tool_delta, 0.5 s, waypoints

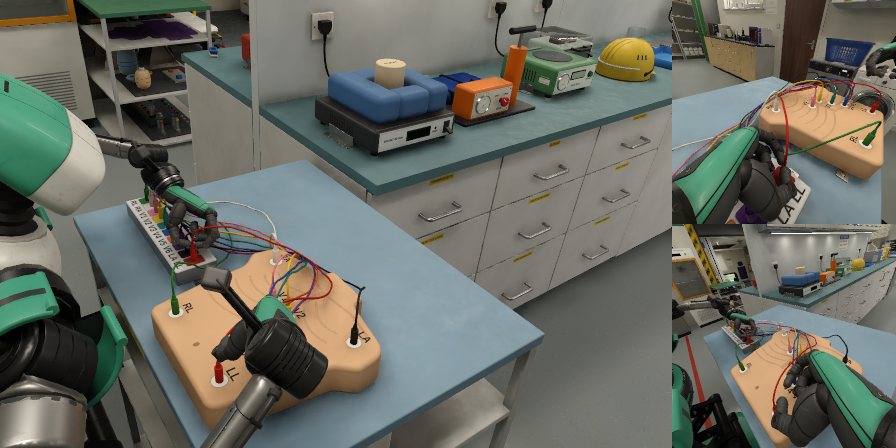R -116 527 537, -62 73 29, 42 0 91, 6, tips 18 32 107, 18 62 108, 7 43 74, -10 41 66, -21 39 59. L -245 627 867, 2 74 -68, -100 3 0, 0, tips 21 -38 104, 21 -57 105, 6 -44 71, -10 -40 63, -21 -39 56. Base. Camera 1523, 3 53 84, 100 -5 0

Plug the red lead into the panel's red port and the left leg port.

R504502485500500500499t500500500i500500500m500500499r500500499l500500500 L501500500498501499500t497498499i499502499m500500501r500500501l501500500 B500500500
